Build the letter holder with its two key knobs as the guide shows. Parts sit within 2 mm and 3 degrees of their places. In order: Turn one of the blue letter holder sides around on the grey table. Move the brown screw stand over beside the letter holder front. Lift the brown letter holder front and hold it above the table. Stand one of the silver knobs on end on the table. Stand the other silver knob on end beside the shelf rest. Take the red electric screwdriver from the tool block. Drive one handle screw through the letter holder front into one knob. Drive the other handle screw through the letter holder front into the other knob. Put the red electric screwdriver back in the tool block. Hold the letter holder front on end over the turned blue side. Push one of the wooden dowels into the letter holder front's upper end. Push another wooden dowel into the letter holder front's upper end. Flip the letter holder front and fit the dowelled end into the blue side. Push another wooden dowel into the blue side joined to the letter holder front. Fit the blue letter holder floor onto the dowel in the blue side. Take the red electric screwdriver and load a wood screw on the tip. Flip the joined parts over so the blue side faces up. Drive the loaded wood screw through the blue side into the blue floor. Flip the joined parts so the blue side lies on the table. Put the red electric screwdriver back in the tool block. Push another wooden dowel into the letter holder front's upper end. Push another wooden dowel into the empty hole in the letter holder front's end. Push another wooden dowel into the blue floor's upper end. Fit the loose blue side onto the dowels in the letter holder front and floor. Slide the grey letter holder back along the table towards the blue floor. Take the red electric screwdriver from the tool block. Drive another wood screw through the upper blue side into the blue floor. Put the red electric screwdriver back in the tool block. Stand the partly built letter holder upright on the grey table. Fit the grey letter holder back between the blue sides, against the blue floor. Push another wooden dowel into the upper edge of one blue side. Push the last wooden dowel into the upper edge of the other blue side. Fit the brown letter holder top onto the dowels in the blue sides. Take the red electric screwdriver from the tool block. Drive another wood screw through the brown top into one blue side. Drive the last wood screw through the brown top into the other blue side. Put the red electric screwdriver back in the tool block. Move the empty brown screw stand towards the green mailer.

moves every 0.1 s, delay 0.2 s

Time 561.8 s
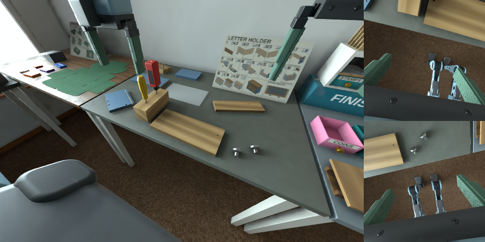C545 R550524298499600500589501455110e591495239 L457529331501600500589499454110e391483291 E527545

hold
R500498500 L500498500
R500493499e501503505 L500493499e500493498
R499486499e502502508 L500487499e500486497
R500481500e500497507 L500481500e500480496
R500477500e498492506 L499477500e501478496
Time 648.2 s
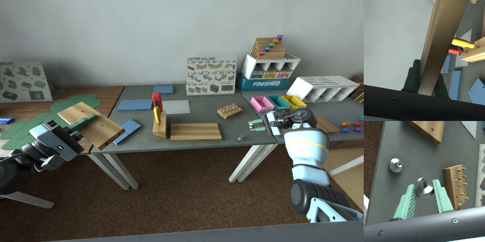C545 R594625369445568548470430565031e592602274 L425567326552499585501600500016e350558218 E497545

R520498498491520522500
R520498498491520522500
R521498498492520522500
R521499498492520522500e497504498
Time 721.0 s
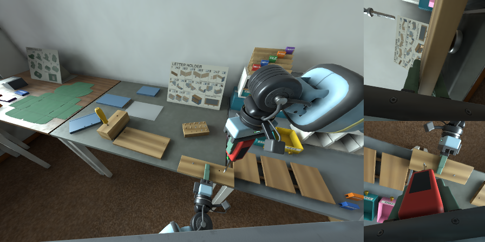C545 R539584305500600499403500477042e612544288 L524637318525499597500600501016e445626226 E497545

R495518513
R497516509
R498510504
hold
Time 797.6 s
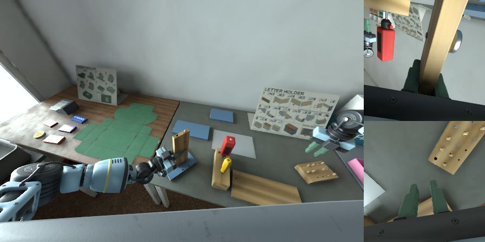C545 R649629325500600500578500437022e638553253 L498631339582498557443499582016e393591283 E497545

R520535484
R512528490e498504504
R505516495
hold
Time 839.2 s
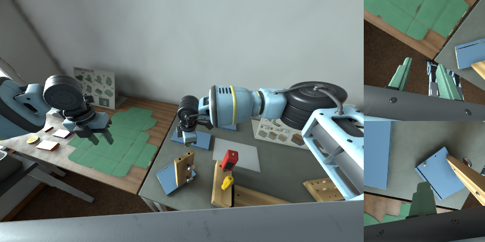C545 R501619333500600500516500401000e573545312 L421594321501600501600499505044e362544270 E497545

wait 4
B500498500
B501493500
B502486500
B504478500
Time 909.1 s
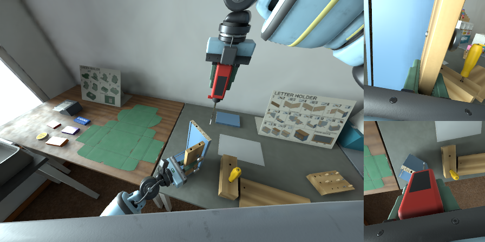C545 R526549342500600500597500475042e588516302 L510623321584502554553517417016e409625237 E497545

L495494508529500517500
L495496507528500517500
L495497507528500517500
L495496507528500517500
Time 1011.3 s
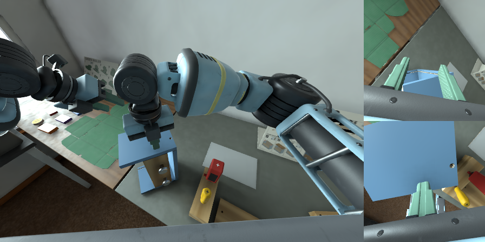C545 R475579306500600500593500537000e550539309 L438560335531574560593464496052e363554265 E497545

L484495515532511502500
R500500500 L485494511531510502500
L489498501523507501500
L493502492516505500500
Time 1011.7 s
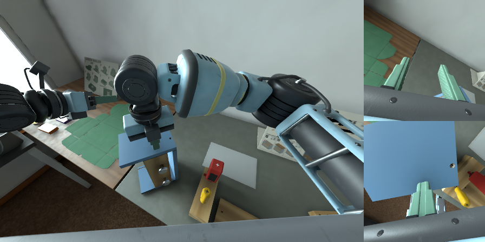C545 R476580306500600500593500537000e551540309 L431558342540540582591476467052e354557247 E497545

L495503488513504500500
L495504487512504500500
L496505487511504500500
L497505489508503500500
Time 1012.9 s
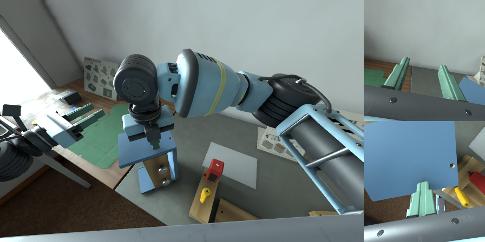C545 R475579306500600500593500537000e551539309 L425562330553501585585500447052e349555222 E497545

hold
hold
R500495500e500491499
R500491500e500486499
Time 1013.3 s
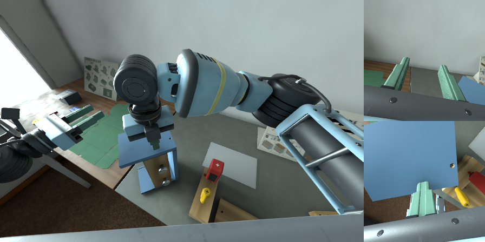C545 R475580306500600500593500537000e551539309 L425562330553500585585500447052e349555222 E497545

R500498500e501487499
R500511500e502497500
R500513500
R500512500
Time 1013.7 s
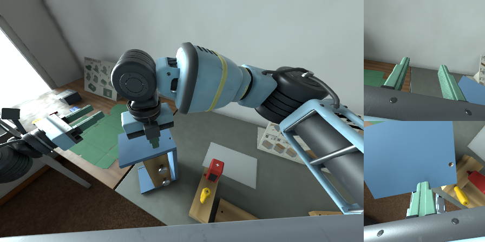C545 R475579306500600500593500537000e551535309 L425562330553500585585500447052e349555223 E497545

R500509500
R500509500
R500511500
R500514500
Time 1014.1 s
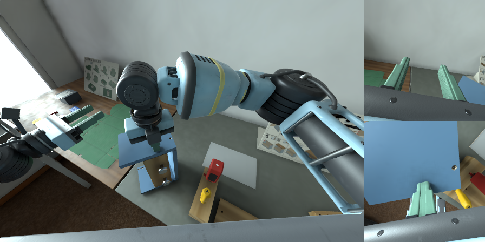C545 R475583306500600500593500537000e551537309 L425562330553500585585500447052e349556223 E497545

R500517500
R500520500
R500520500
hold
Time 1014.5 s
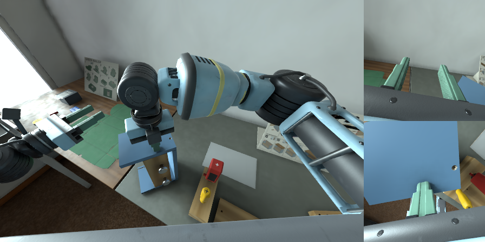C545 R475583306499600501593500537000e551537310 L425562331553500585585500447052e349556223 E497545

hold
R500521500
R500523500
R500523500
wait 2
R500513500
R501504502
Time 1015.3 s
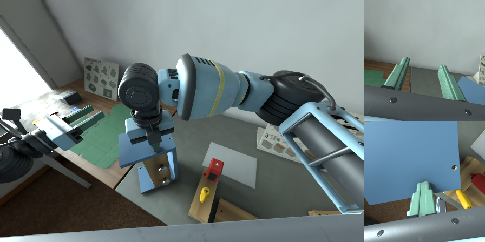C544 R475583307499600501593501537000e551538310 L425562331553500585585500447052e349556223 E497545

R504495510500500500500
R508489520
R510489529
R511497532
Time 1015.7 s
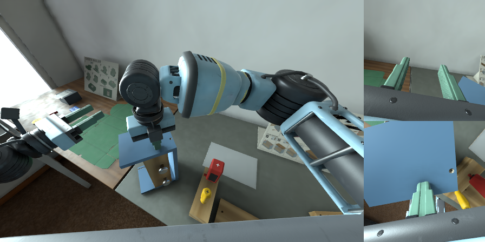C545 R477582309500600500593500537000e552537309 L425562330553500585585500447052e349555222 E497545

R508505525
R505509515500500499500
R502508506
R500507501e501500500
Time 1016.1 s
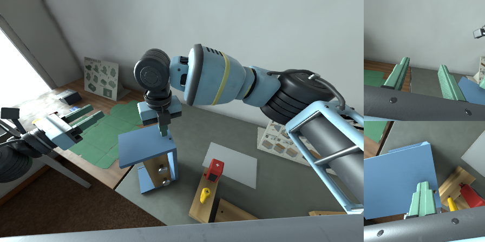C545 R480581320500600500593500537000e556537309 L425562330553500585585500447052e349555222 E497545

R500507500
R500507500
R500510500
R500513500
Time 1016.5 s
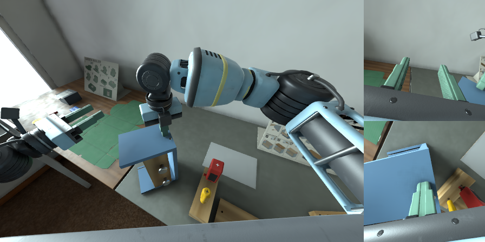C545 R481583321500600500593500537000e556538310 L425562330553500585585500447052e349555223 E497545

R500516500
R500518500
R500519500
hold
hold
R500522500
R500524500
R500525500
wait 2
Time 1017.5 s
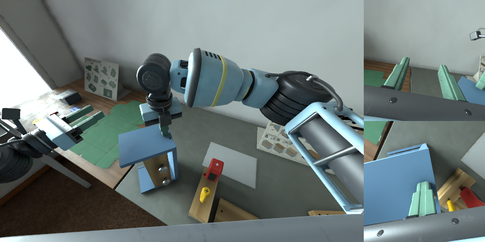C544 R480583322500600501593500537000e556538310 L425562330553500585585500447052e349556223 E497545

R500512500
R502500501500500500510
R510490508501501500500
R521481516502502501540
R531486524502502501540
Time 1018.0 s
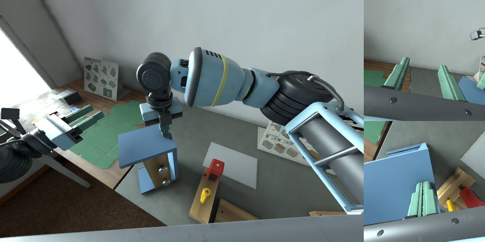C545 R482582321500600500593500537008e556538309 L425562330553500585585500447052e350555222 E497545

R539498530502503501540e533497497
R542505532502503500540
R543507529502503500527
R545513523502503501500
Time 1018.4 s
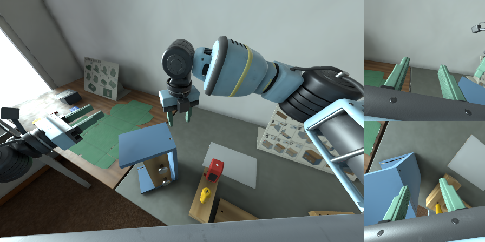C545 R498579334499600504595500533067e570536308 L425562330553500585585500447052e349555222 E497545

R546518517502503501500
R546523509502503500500
R544527503502503500500e539512486
R543529499502503500500
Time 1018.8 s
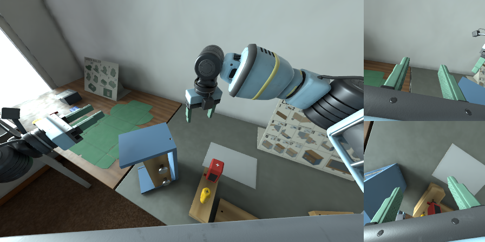C545 R515585341498600506596500529080e583540306 L425562330553500585585500447052e349555223 E497545

R543530497502503501500
R543531496502503501500
R543531495502503500500
R541531494502503500500
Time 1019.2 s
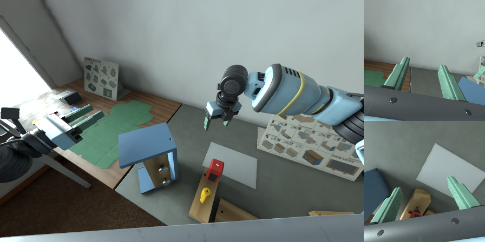C545 R537599340498599510597500524080e604547296 L425562330553500585585500447052e349555222 E497545

R539532493502503500500e529510475
R537535491502503500500e527509474
R534536488501502501500
R529536485501502501500
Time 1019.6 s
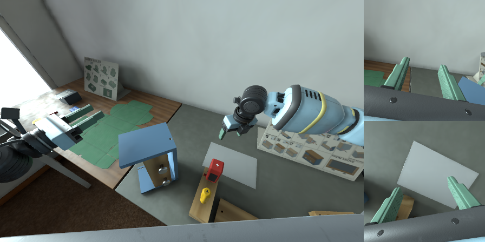C545 R554613337498599513598499519080e617552285 L425562330553500585585500447052e349555223 E497545

R525535484502503500500
R522535484502503500500
R520534484501502500500
R517530485501502500500
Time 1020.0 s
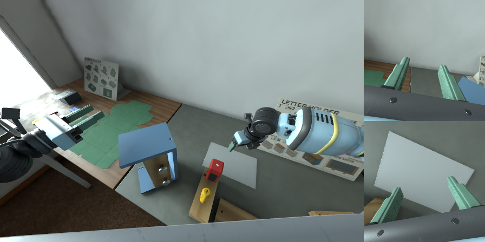C545 R564626331498599515599500516080e623556277 L425562330553500585585500447052e349555223 E497545

R514524487501502501500
R508514493
hold
hold
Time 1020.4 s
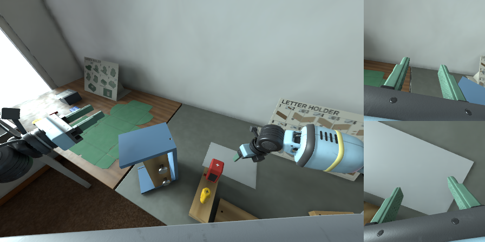C545 R571638325497599517599500514080e628560269 L425562330553500585585500447052e349555223 E497545

hold
R500500500
hold
R500506500
R500515500
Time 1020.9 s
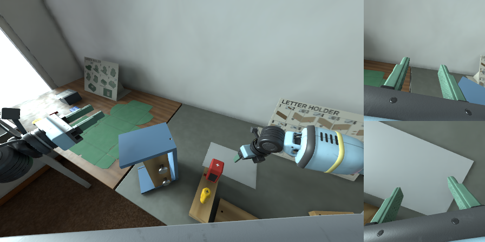C545 R571638325497599517599500514080e628560269 L425562330553500585585500447052e349555223 E497545

R500522500e496505505
R500523500
R501520500
R501517499
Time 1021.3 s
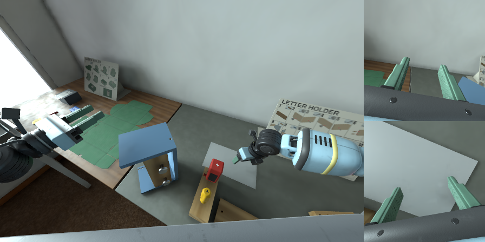C545 R571645325497599517599500513080e627562270 L425562330553500585585500447052e349555222 E497545

R500515500
R500514500
R500510500
R500509500500500500500
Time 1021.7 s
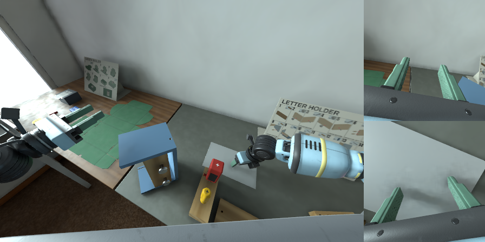C545 R572652325498599517599500513080e625565271 L425562330553500585585500447052e349555223 E497545

hold
hold
hold
R492509505
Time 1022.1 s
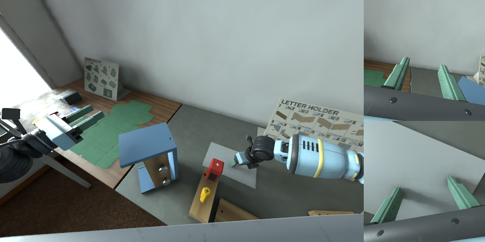C545 R572652326498598517599500513080e625565271 L425562330553500585585500447052e349556223 E497545

R482510511
R473510517
R469510519
R467509520
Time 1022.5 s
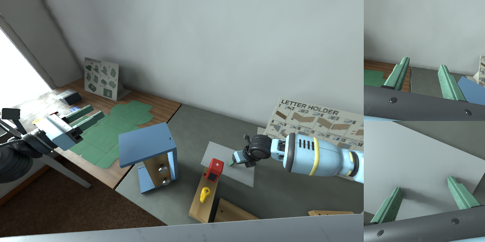C544 R567652329498598517599500513080e621567277 L425562330553500585585500447052e349556223 E497545

R468509520e473509524
R468509521e472508523
R468509521e471509521
R467509520e470509520
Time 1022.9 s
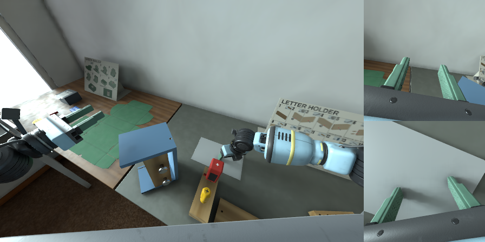C544 R554652338498599517599500513080e610570286 L425562330553500585585500447052e349555223 E497545

R467509520
R467509520
R468509520
R468509520
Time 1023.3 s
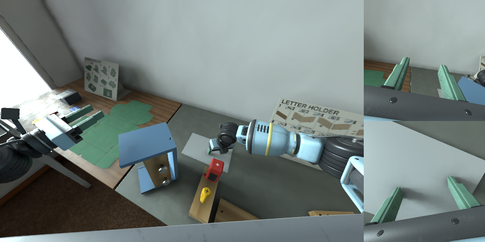C544 R543652345498599517599500513080e601571293 L425562330553500585585500447052e349555223 E497545

R468509520
R467509520
R467509520
R468508519e460503509
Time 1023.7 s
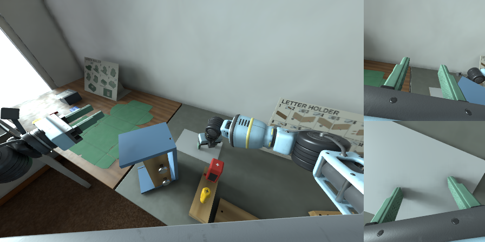C544 R530652354498599517599500513080e587574299 L425562330553500585585500447052e349555223 E497545

R469508519
R471508518
R475508515
R485508509
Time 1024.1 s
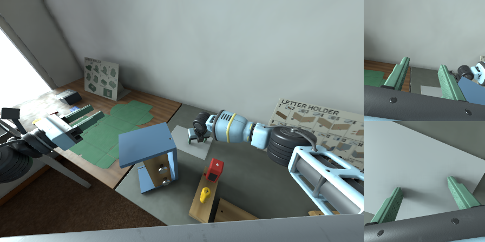C544 R517652363498599517599500513080e571574304 L425562330553500585585500447052e349555223 E497545

hold
hold
hold
R499501500
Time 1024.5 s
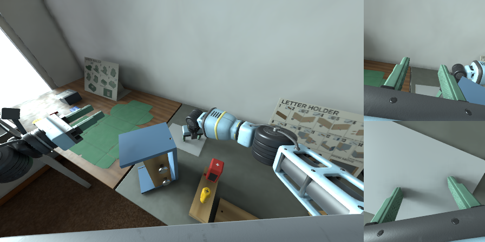C544 R511652367498599517599500513080e561575304 L425562330553500585585500447052e349555223 E497545

R499493500
R499482500
R500473500
R500474499
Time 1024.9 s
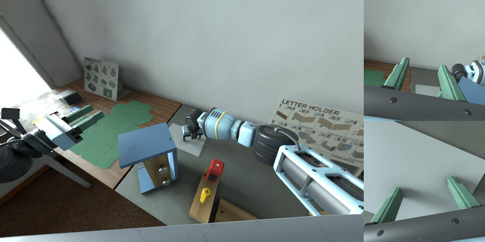C545 R510651366498599517599500513080e562574304 L425562330553500585585500447052e349555222 E497545

R500478500e507486504
R500487500
hold
hold
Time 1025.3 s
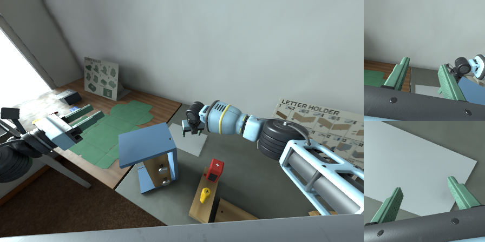C545 R510639366498598518599500513080e566568306 L425562330553500585585500447052e349555222 E497545

hold
hold
hold
R499501500
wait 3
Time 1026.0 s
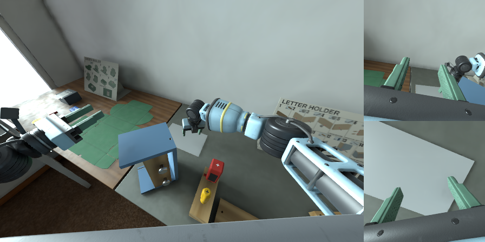C545 R510639366498598517599500513080e566568306 L425562330553500585585500447052e349555222 E497545

R510495500
R521489500
R531483501
R534482501
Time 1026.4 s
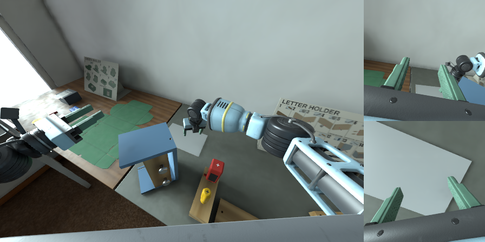C545 R514637366498598517599500513080e571567306 L425562330553500585585500447052e349555222 E497545

R530483502
R522488501
R511494500
R503498500
